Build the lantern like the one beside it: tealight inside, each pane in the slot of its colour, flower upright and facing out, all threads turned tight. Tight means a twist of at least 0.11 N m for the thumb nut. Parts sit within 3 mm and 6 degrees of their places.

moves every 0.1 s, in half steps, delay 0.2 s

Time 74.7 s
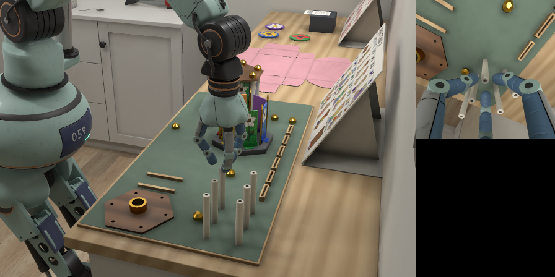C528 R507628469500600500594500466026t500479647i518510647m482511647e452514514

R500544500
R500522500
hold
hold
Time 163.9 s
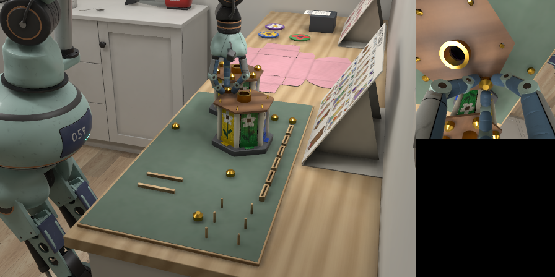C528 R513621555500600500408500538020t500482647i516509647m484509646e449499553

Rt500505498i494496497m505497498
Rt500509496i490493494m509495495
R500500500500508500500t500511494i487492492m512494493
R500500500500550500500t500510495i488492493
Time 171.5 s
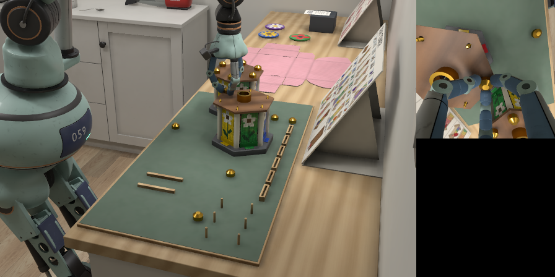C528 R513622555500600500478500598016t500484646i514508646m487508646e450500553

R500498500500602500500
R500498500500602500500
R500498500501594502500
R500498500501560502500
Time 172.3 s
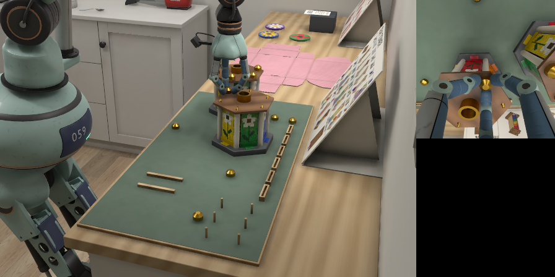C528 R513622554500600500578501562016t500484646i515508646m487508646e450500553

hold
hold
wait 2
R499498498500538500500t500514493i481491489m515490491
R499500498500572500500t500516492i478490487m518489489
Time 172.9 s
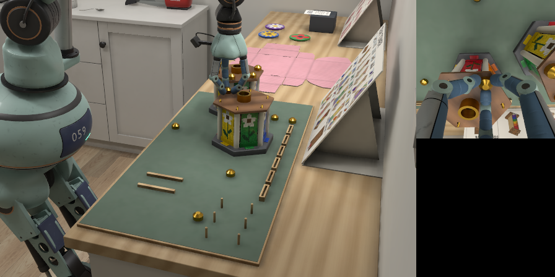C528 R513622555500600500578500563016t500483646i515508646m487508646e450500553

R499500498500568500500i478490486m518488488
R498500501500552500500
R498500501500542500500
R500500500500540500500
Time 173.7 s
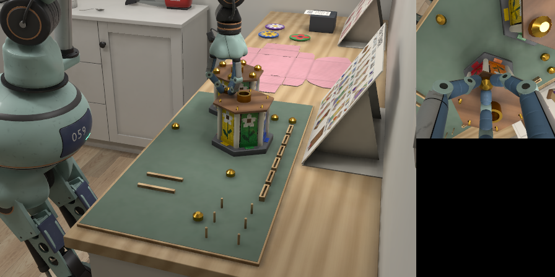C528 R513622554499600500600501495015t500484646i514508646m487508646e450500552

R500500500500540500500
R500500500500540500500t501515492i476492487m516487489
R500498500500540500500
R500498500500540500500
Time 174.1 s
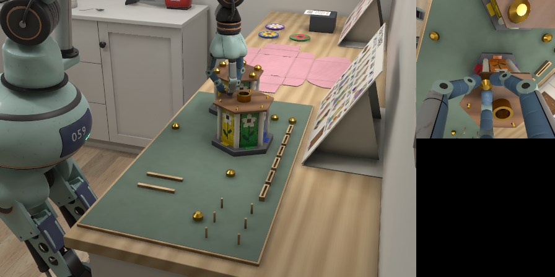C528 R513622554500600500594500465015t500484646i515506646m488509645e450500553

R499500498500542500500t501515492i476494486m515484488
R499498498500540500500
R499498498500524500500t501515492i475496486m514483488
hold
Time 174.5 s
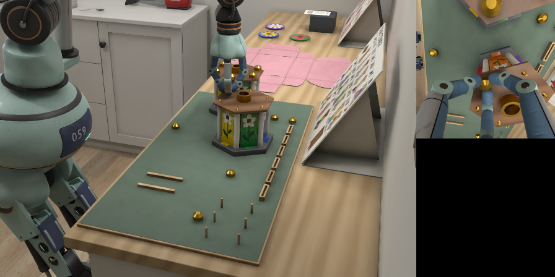C528 R513622555500600500579500439015t500485646i515505646m489510645e450500553

Rt501515492i474497486m514482488
hold
Rt501512494i481494490m512489492
R499496498t500504498i493499497m504495497
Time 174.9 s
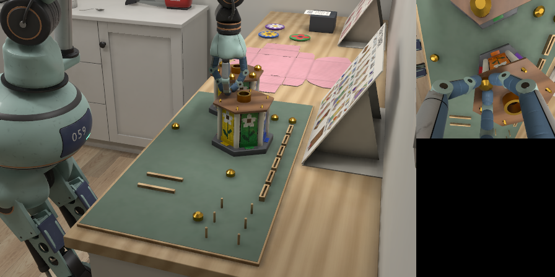C528 R513622554500600500575500434015t500485646i515505646m489510645e450500553

R499492498t500499500i501500500m499501500
Rt500497500i502502500m497501500
R500492500t500497500i502502500m497501500
R500478500
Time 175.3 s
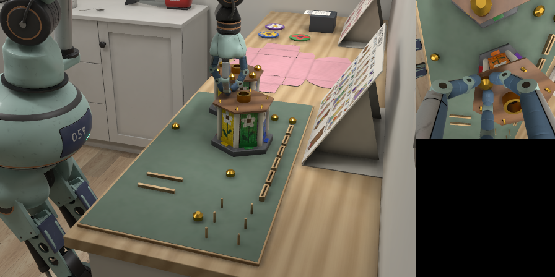C528 R513621554500600500575500434019t500482646i518506646m487512646e449499552

R501460502500492500500t500497500i503502500m496502500
R509448506500466500500t500497500i502503500m495501500
R516450511500438500500t500497500i502504500
R525466517500424500500m497499500
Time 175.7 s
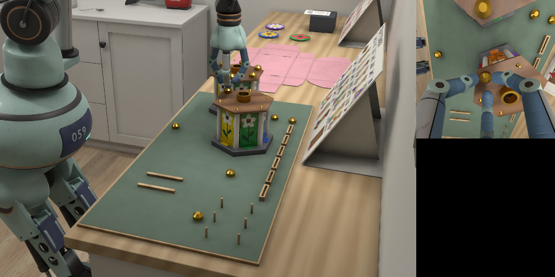C528 R513615554500600500579500438026t500479646i520508646m484513646e447497552

R532484520500418500500m498499501
R534502521500418500500
R536510523500418500500t500499500
R533518522500418500500
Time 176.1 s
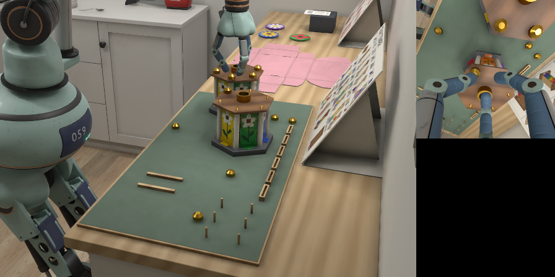C528 R519609558500600500600500490031t500477646i521511646m480512646e446497554

R532520520500416500500i500501500
R532522520500418500500
R529524520500418500500
R529526520502416499500
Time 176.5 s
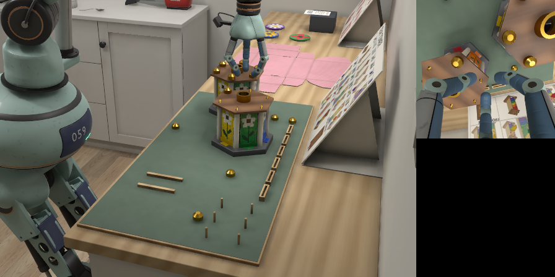C528 R526613563499600500587501550032t500476646i521512646m479512647e453502556

R529524520501418497500
R529524520499418498500
R528526518500418500500
R530528517500416500500
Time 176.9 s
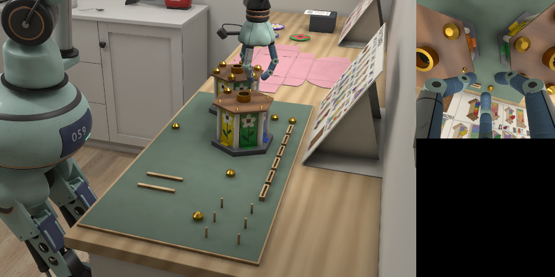C528 R532618567500600500542500591032t500476646i521512646m479512647e459508558

R528528518502416499500
R526528519502418499500
R526530519499418498500
R528534518499418498500
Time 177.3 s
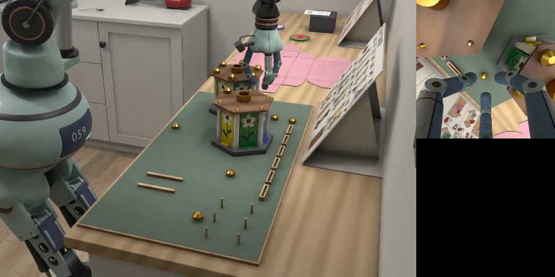C528 R539624571499600500481500598032t500476646i521512646m479512647e465514560

R530542517500424500500
R531560519502448499500
R531574519502474499500
R520566513
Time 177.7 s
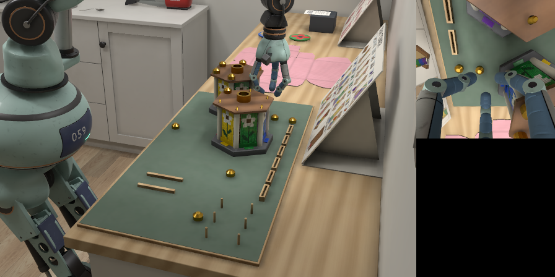C528 R545633575499600500431500572032t500476646i521512646m479512647e471523563

R509548506499498498500
R501522502
hold
hold
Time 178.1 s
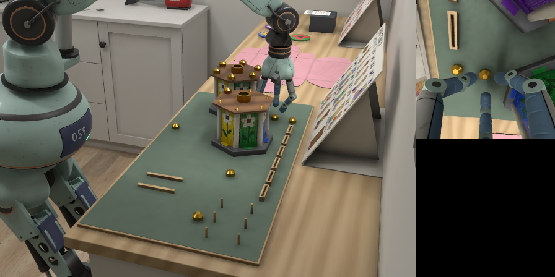C528 R548645577499600500426500567032t500476646i521512646m479512647e477534565

R500500500
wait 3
R500502500
hold
hold
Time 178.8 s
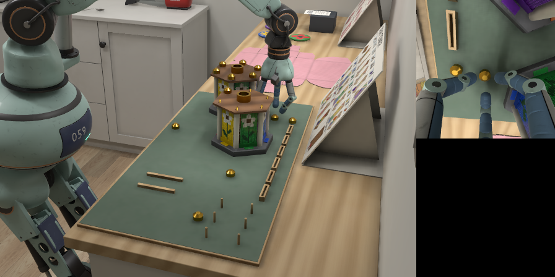C528 R548646577500600500426500567032t500476646i521512646m479512647e477534565

hold
R501512497
R502526496
R502530496
R500526500
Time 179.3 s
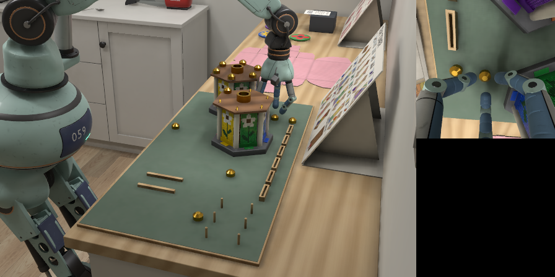C528 R548647577500600500426500567032t500476646i521512646m479512647e478535565

R500514500
R500506500
hold
Rt500504500i496498500m504497500
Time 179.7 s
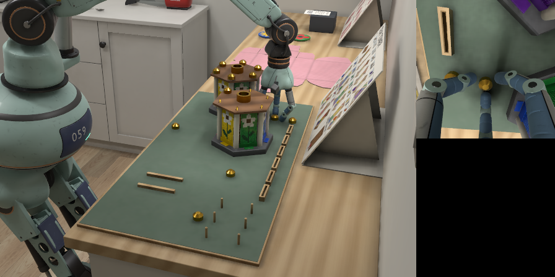C528 R549652577500600500426500567032t500476646i521512646m479512647e479538565

hold
Rt500504501m505497500
Rt500504500i496498500m505497499
Rt500505500i496498500m505497500
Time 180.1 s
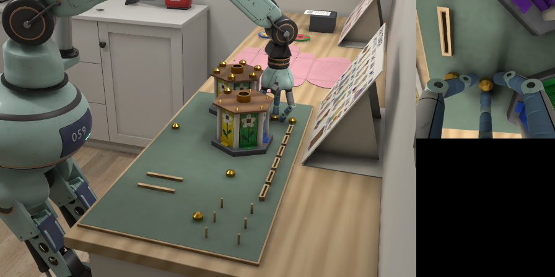C528 R549652577500600500426500567026t500479646i519511646m482510647e479538565

Rt500505500i496498500m505497500
Rt500501499i499499499m502499499
Rt500504498i494496497m507496496
Rt500508496i489493494m511494493
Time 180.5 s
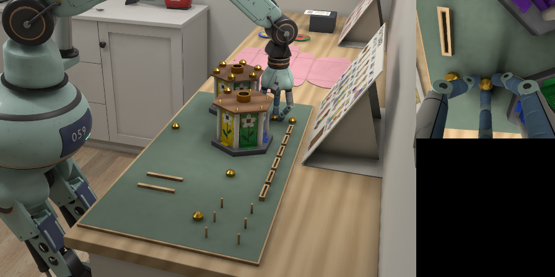C528 R549652577500600500426500567019t500483647i516510647m486508647e479538565

Rt500510495i488493493m512493493
Ri489494494m511494494
hold
Rt500508496
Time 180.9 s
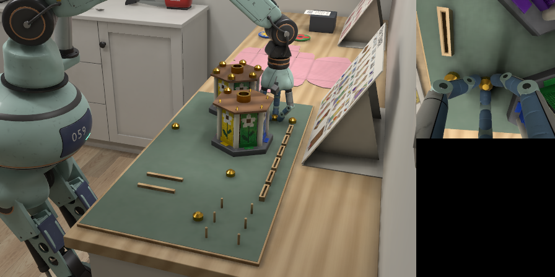C528 R549652576500600500426500567016t500483646i515508646m487507646e479538565

hold
hold
R500476500
R498450497500496500500
R495422489500486500500
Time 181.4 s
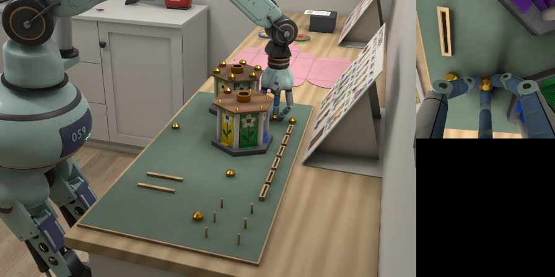C528 R549652576500600500426500567016t500484646i515509646m487507646e479538565

R492404477500476500500
R485398457501470502500
R481410441501468502500
R476424425500468500500
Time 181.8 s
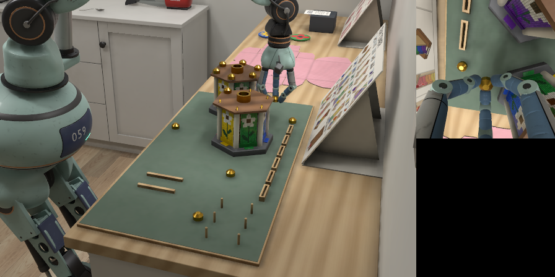C528 R547634573500600500418500557016t500484646i515509646m487507646e474528563

R473438416498468501500
R472452414498472501500
R474470422500478500500
R483494447500486500500
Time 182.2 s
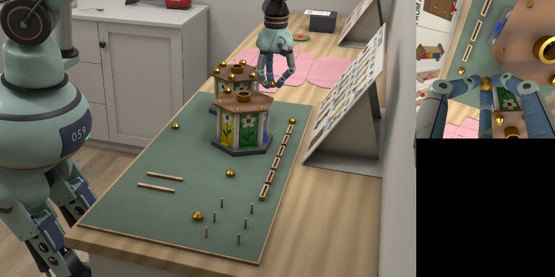C528 R542618556500600500407500536016t500484646i515509646m487507646e466515555

R492510469
R498514489
R499506498498500501500
hold
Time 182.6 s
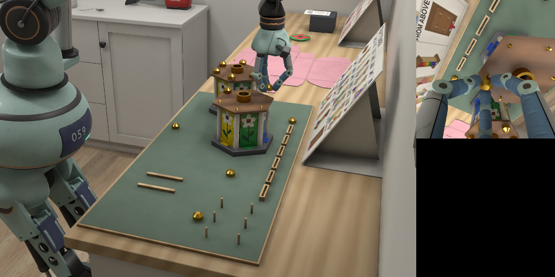C528 R539617546500600500404500527016t500484646i515509646m487507646e462512550

hold
R499508498500498500500
R498518497
R496520498
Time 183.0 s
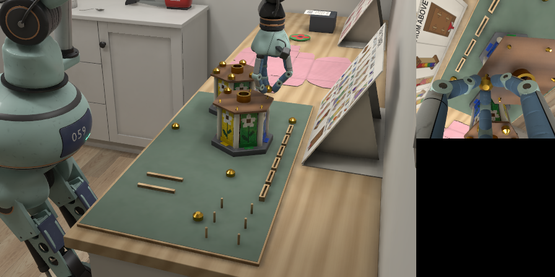C528 R538618546500600500404500527016t500484646i515509646m487507646e463512550

R499518498500508500500i490492494m511495494
R500512500500548500500
R500506500500594500500
R500502500500616500500
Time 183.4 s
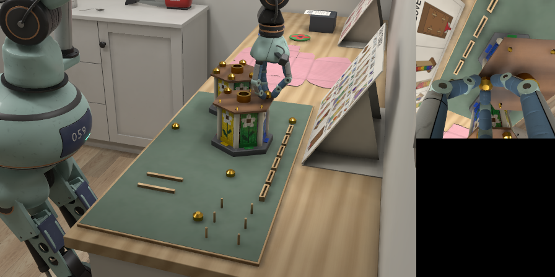C528 R538622546500600500406500533016t500483646i515508646m487507646e464513549

R499502498501620502500
R499502498501620502500i489494495
R499502498500620500500
R499502498500618500500
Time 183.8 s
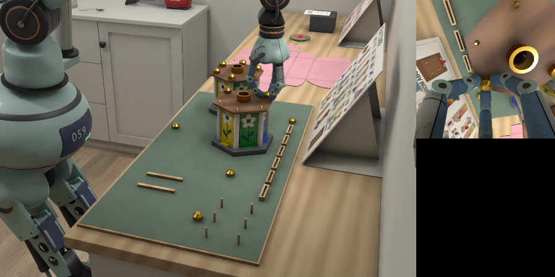C528 R538622545500600500462500593016t500483646i515508646m487507646e464514549

R499502498500618500500
R499502498500620500500
R497502499500620500500
R497502499500620500500
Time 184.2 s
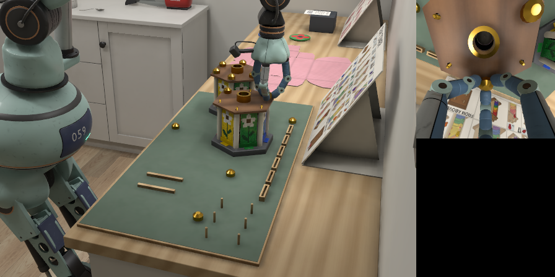C528 R538622545500600499548500587016t500484645i515508646m487507646e464514549

R497502499502622499500
R497502499502620499500
R497502499501620502500
R497502499501620502500
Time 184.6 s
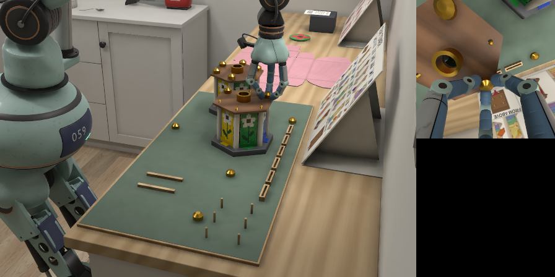C528 R538622545500600500599500517016t500484645i515508646m487508646e464513549

R497502499500620500500
R498502501500620500500
R498502501500620500500
R498502501500622500500i488494494
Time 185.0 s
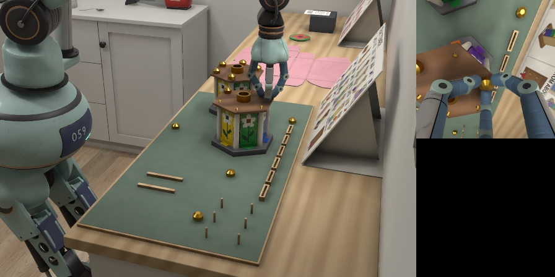C528 R538622545500600500575500434016t500484645i515508646m488508646e464513549

R498502501500620500500
R498502501500620500500
R498502501500620500500
R498502501500620500500
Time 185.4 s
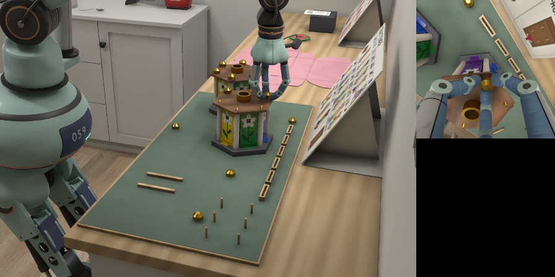C528 R538622545500600500495500400016t500484645i515508646m488508645e464513549

R500502500500620500500
R500502500501622502500m509494495
R500502500501612502500
R500502500500570500500
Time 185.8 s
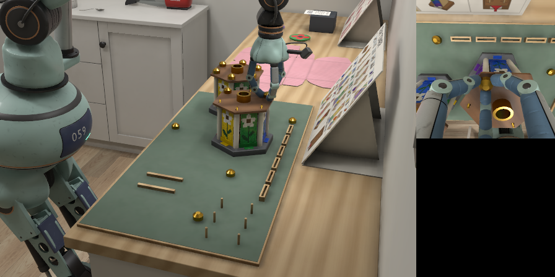C528 R538622546500600500419500442016t500484646i515508646m488507645e464513549

hold
hold
hold
R498496501t500504499i494497498m505498498
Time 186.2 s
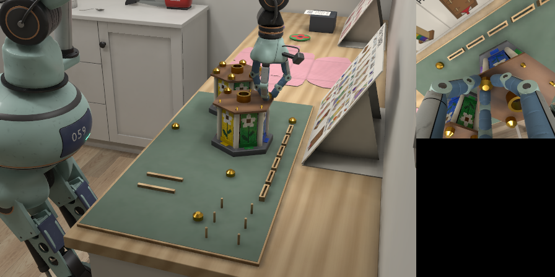C528 R538622546500600500402500480016t500484646i515508646m487506645e464513549

R498492501t500499500i499500500m501500500
Rt500498500i502501500m498501500
R500494500500492500500t500498499i502501499m497501499
R501496497500452500500m498501499
R502498496500406500500
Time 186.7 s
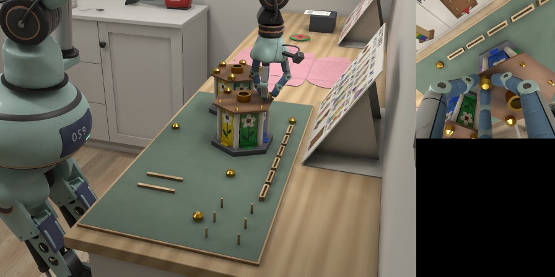C528 R538621546500600500402500480020t500481646i516509647m486507646e464513549

R503500498500384500500
R502500499500380500500i501501501m498502501
R502500499500380500500t500499501
R502500499500380500500
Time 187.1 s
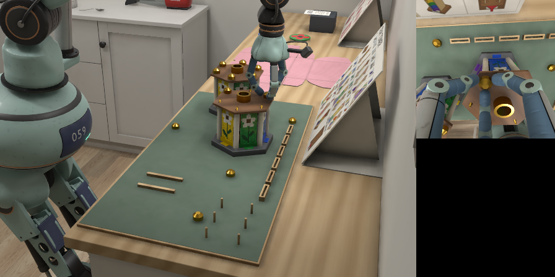C528 R538621545500600500429500429022t500480645i517510645m484508645e464513549

R500502500500382500500m499501500
R500502500500380500500t500499500m499501500
R500500500500380500500t500499500i501500500
R500500500500382500500
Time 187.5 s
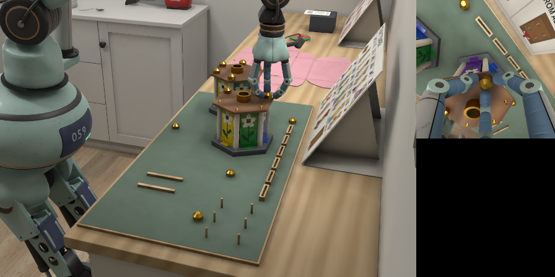C528 R538621545500600500510500401025t500479646i518510646m482510646e464513549

R500500500500382500500
R500500500500380500500i500501500
R500500500500380500500
R500500500500380500500
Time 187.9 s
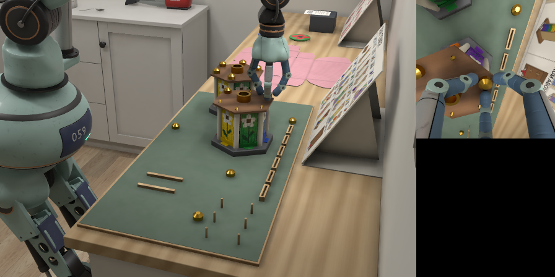C528 R538621545500600500584500445027t500478646i519510646m482510646e464513549

R500502500500380500500
R500502500500380500500
R500500500500382500500
R500500500500380500500
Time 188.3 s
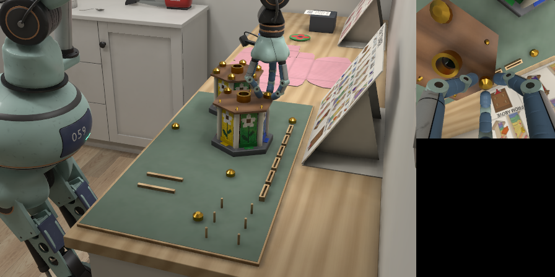C528 R538621545500600500595500532027t500478646i519511646m482510646e464513549

R500500500500380500500
R500500500500380500500
R500500500500382500500
R500500500500380500500
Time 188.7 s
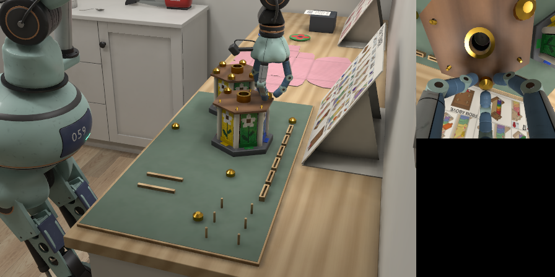C528 R538621545500600500534500594027t500478646i519511646m482510646e464513549

R500500500500380500500
R500502500500382500500t500504500i496497500m503498500
R500502500499380498500
R500500500499390498500t500504500i496497500m503498500
